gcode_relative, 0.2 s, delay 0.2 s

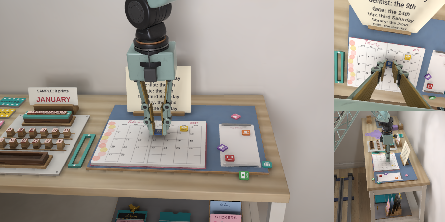R 806 506 56, 0 -1 -100, -38 -92 1, 23. Base. Camera -29 703 622, 83 -22 -52, -29 -96 -5

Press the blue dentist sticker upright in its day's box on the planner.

G91 G1 X0.1 Y0.3 Z-4.1 A0.0 B0.0 C0.0 S16.8
